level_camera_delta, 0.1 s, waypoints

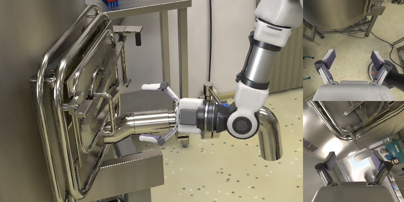R -52 566 902, -98 0 21, -10 88 -46, 96. L -261 496 325, -21 64 74, 97 5 23, 96. Camera 1687, -3 51 86, 100 5 0

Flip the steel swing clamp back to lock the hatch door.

R503500500501500500500 L501500500500500500500
